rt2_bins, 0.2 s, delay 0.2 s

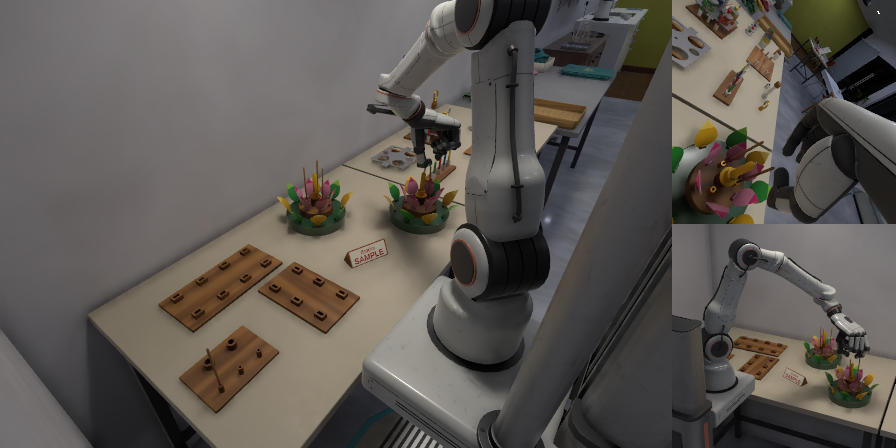R 394 -454 207, -23 -10 -97, -16 -98 14, 10, tips 25 45 155, 25 89 157, 9 62 105, -14 57 94, -30 56 84. Base. Camera -41 508 698, 53 -62 -57, -76 -65 -1

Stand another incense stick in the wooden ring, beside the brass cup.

0 128 128 121 128 128 128 238 128 128 128 128 128 128 128 128 128 128 128 128 128 128 128 128 128 128
